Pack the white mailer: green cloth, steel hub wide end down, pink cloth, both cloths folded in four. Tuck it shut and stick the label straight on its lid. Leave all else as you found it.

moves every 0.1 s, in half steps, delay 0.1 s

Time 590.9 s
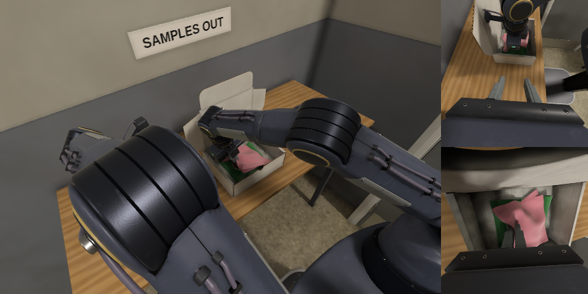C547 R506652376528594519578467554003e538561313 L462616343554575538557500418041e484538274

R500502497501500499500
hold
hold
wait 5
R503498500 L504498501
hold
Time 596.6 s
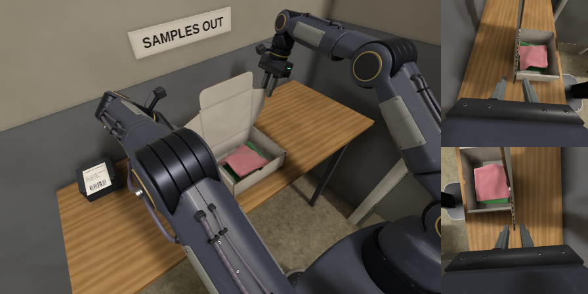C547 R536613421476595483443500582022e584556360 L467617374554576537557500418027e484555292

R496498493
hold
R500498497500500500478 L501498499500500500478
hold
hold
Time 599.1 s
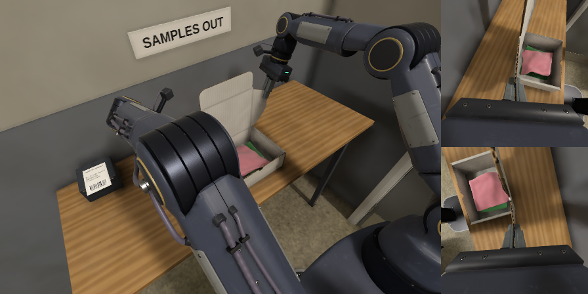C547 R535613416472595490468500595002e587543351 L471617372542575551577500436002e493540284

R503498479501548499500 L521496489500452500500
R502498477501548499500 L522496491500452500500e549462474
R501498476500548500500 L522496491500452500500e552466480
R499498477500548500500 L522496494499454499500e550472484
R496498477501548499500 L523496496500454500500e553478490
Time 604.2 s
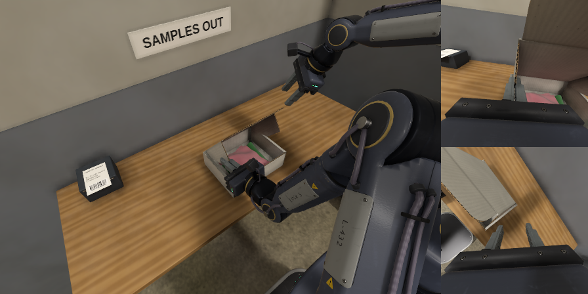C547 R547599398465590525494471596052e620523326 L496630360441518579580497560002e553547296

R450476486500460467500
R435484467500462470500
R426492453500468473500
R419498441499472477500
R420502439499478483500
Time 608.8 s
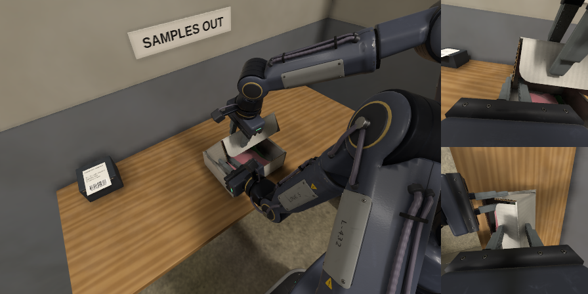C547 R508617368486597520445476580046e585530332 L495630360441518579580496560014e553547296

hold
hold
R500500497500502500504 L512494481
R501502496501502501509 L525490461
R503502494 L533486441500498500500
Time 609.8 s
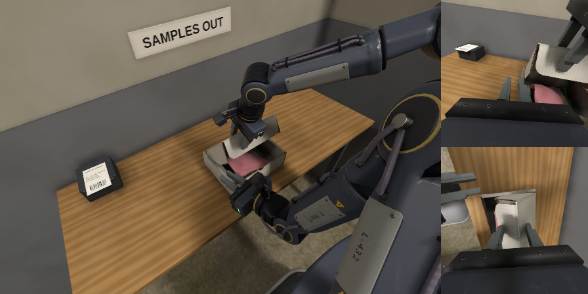C547 R509618367484596524447471579047e585529330 L494627340434527570572497569014e554538287

R513534477526500516500 L425498455479488494500e441464478
R513538477529500519500e486480438 L435498470475502501503
R512540478529500519500 L447498486471514508500
R511538480526500519500 L456496495469522510500
R508524486515500511500 L476496499480516506500e450482481
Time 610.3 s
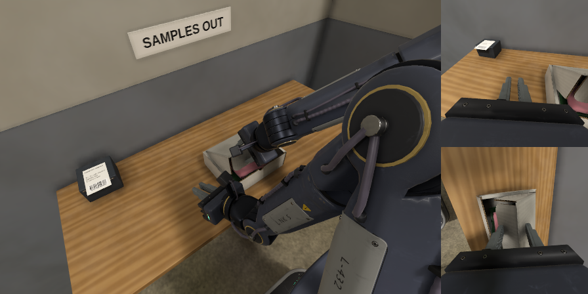C547 R512628362469583546453444569047e584524316 L476627332433542561571513569014e539530281

Le456488486
R501502499501500501500 L501498501e463492490
R500510500504500504500 L496498499496504502500e470494491
R500516497509500505500 L489498498492508503500
R508526491e427528399 L486498498489510503500
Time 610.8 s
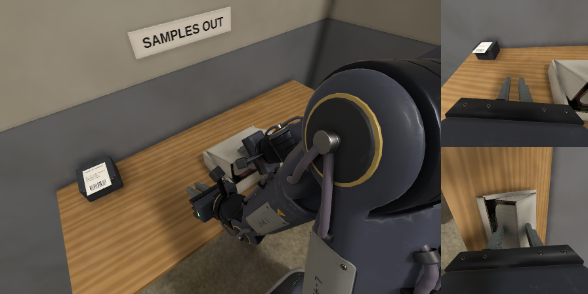C547 R513631360465578552456438565047e576524305 L473627332436545562575520562017e528526277

R515546487503504500500e397564358 L484498499487510505500
R511528494509504503500e387608319 L484498499487510505500
R497496500513500509500e419610343 L479498499483514506503
R496492496507498507500 L469496498476522508500
R505512494494500497503 L467496500473522508504
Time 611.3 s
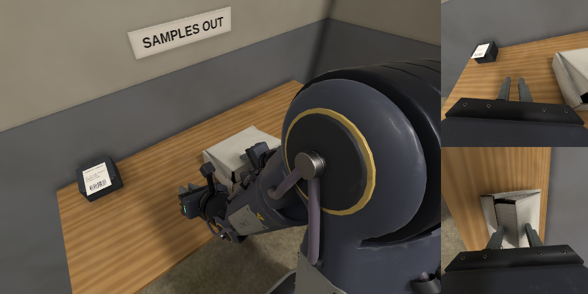C547 R514636358462573557459431560046e554543268 L468627332441551563581532550017e524525273

R505512494488500492500e527446568 L472498498476518508500
R501502496486498492500e517466543 L483498498483514506500
R503498494484498491500e494506497 L483496498486512506500
R510502493481500485507 L481496496485514505500
R510506493474502481500 L473498497478520506500
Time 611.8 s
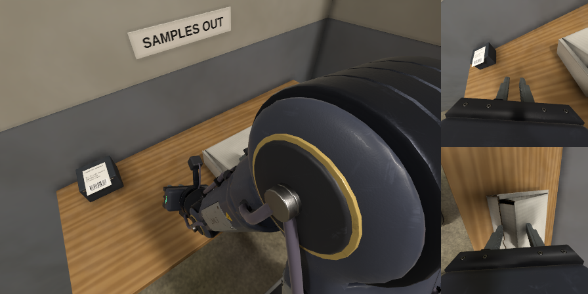C547 R515638357467582548454442567053e556539273 L461627331448560561585544529021e518523268

R510512490465502476500 L462496497471524511503
R511522488465500476500 L456496497466528513500
R511528491471500481500 L459496497466528513505
R508528494483500489500 L459496494468528511500
R506526497491500495500 L457496496468528511500
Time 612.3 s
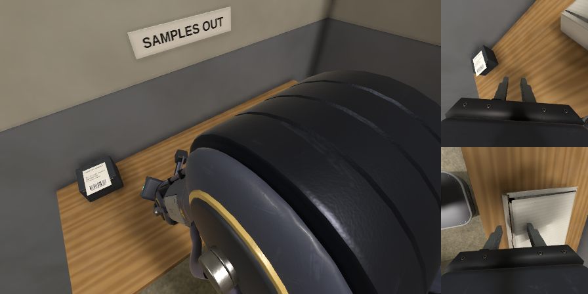C547 R517643355484596524446471579053e548547275 L450626331455571554583556495026e510522264

R504520496 L456496495466526513500
R503512497 L457494496466526513503
R501506499 L459494494468528511500
L459494494469528510500
L466496496475522509500
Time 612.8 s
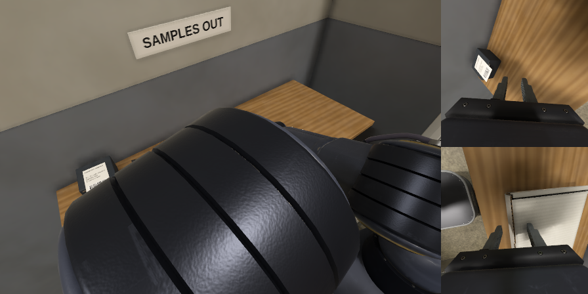C547 R517646354486596522446474580053e546549277 L438625329460582541571556457029e499524260

L476496497482516508500
L490496499490508505500
hold
hold
L503498500
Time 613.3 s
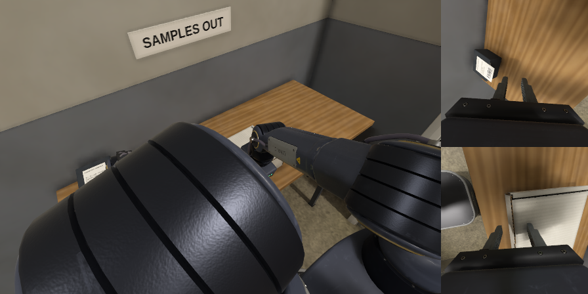C547 R517646354486596522446474580053e546549277 L433625329460585535563553444029e494526260

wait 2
L504498501
hold
L503498503
hold
L503498500
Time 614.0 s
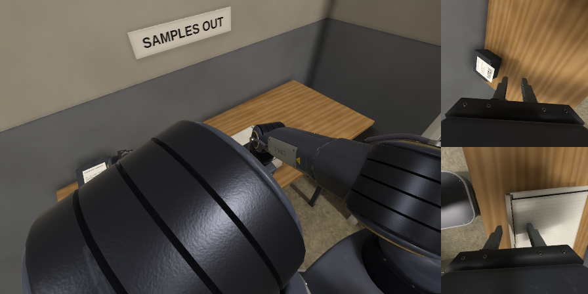C547 R517646354486596522446474580053e546549277 L433625329460585535563553444029e495526260

hold
R506490503
R510472507499500501500
R516458518494500503500 L497498500
R522456532489498506500 L489498500501504501500
R527466547482498511493 L472500504504508504500
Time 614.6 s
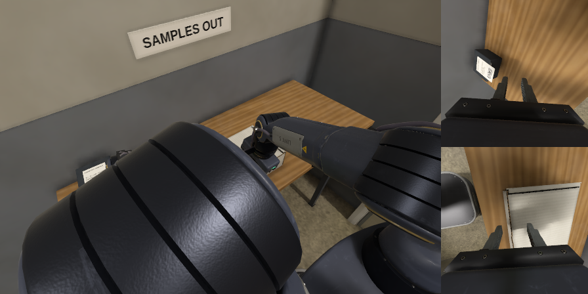C547 R519640357484597519446475580053e548546279 L433625329460585536563553444029e494526260

R533478561475498512500 L449502508507514507500
R535490571469496515488 L428506510510520510500
R535496577468494517500 L410506512515524511500
R534496575470496518482 L404508515516524512500
R535494574470496518500 L406514516516522512500
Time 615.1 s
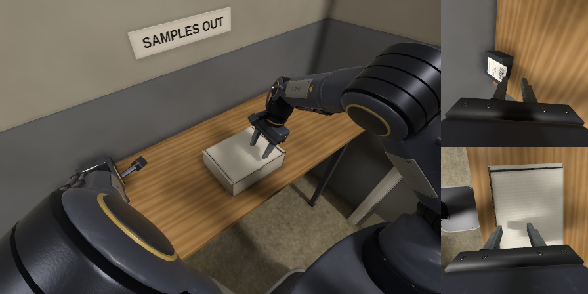C547 R527636375472596494445489583053e554540308 L415627332461578549549563440029e480533255

R534496567471496517480 L421522520512518511500
R528496556476498514500 L439532525509512508500
R520496535485498510500 L460538528507508504500
R510498515 L475540524
R503498503499500501500 L489530517
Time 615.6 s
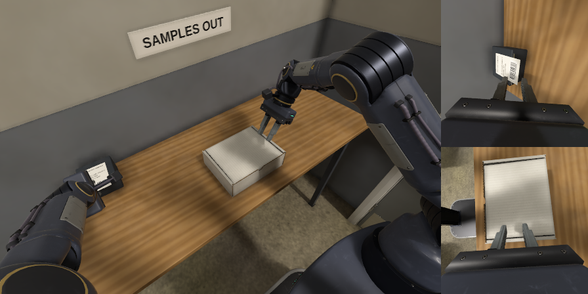C547 R533636389461588473444500583033e561546335 L397635338463571560537571440029e460551249

L497512509
hold
R504500498
hold
L502502504
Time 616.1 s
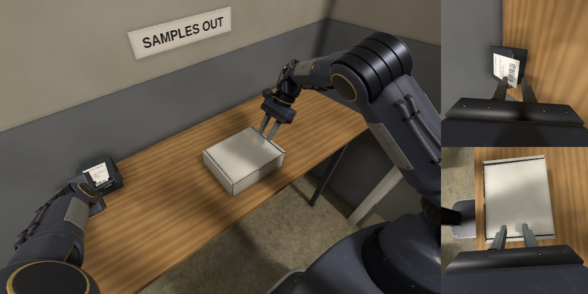C547 R533636389461588473444500583033e561546336 L396638340463571560537571440029e458555251

L499508510
L496514516
L494518519499500501500
L492516517
L495516514
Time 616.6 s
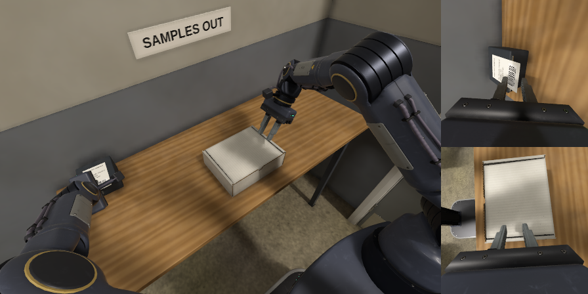C547 R533636389461588473444500583033e561546336 L394642344463571560537571440029e457558254

L496508510500500500490
L496496507
L497486506500500500480
L499482507
L497482509500500500484
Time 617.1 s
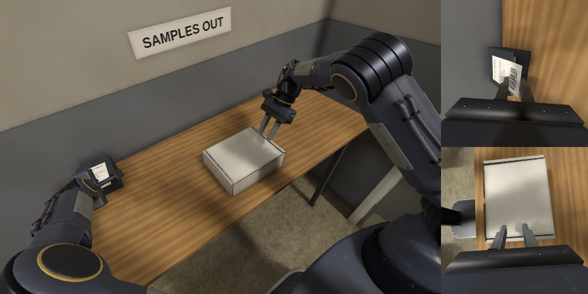C547 R533636389461588473444500583033e561546336 L392642346463571560537570440008e456560257

L496486510
L499490504
hold
L504496498
L504498498500500500495
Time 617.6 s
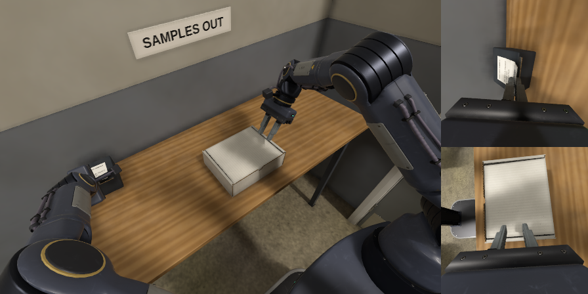C547 R533636389461588473444500583033e561546336 L392640348463571560537570439003e456561258

hold
hold
hold
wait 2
Le505498510
hold
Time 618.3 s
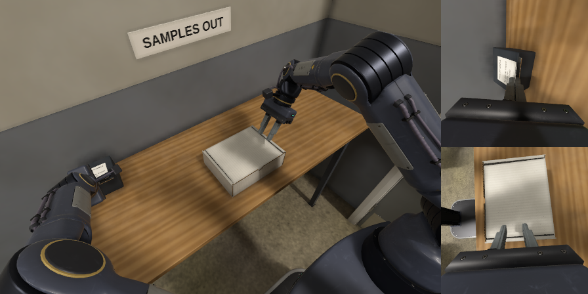C547 R533636389461588473444500583033e561546336 L392640347463571560537570439000e456560258

L501492501501500501500e506496511
L499482504e506496508
L495468509
L493456513
L492450514
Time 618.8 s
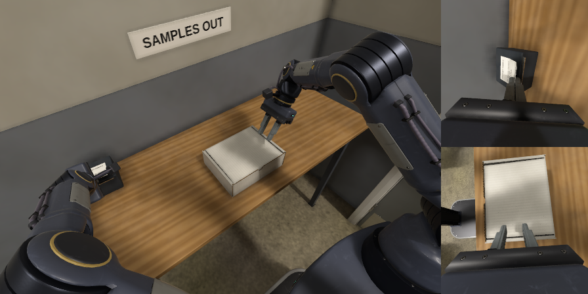C547 R533636389461588473444500583033e561546336 L391637348463571560537571440000e458559260

L492444514
L495442514
L501440514501500501500
L513446515
L532458513503500500500
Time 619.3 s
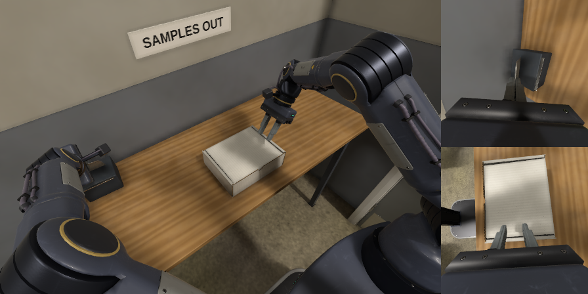C547 R533636389461588473444500583033e561546336 L389622353463570560537571440000e461555262

L556470514504500501500
L577482514504498504500
L591492516504498504500
L597496516506500503500
L598498515506500503500
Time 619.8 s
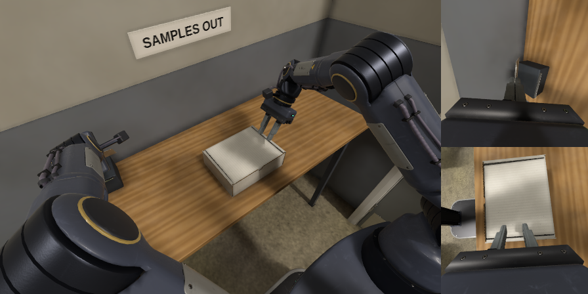C547 R533636389461588473444500583033e561546336 L407616357460567563536574443000e473542262

L598498515504500504500
L598498518504500504500
L597500516506498503500
L598500515506498503500
L600498516504500504500
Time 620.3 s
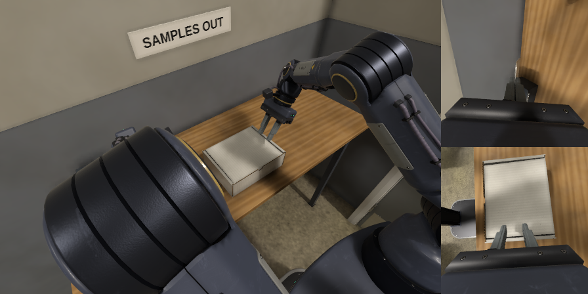C547 R533636389461588473444500583033e561547336 L430616362458563566534578447000e489533269

L597498516504500504500
L600498516504498504500
L598498515504498504500
L598498515506500503500
L597498516506500503500
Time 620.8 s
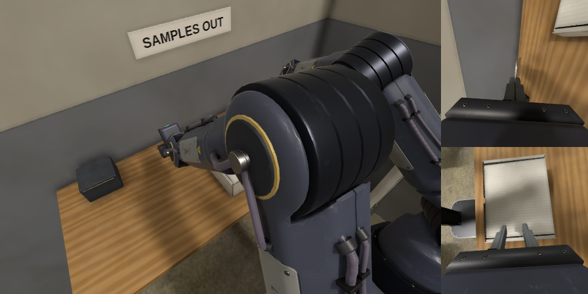C547 R533636389461588473444500583033e561547336 L457616366456558568532581451000e517529279

L597500516504498504500
L600500516506498505500e611520513
L600498516507500504500e608526505
L597498513506500503500e612532500
L595500515504500504500e613540496
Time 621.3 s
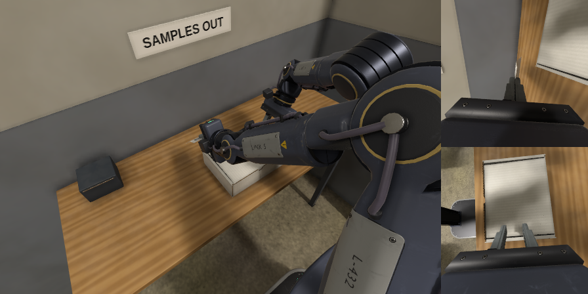C547 R533636389461588473444500583033e561547336 L483616371453553571529585456000e546533283

L594500514504498504500
L594500514506498503500
L590504512506500503500
L575512507504500504500
L555520502
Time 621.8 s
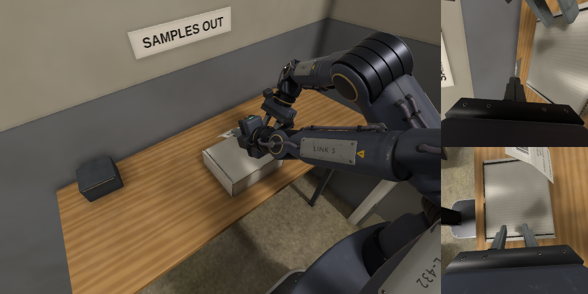C547 R534636389461588473444500583033e561547336 L508616376451548573527588460000e575545279

L537526499501500501500
L518522495
L507512496
hold
hold
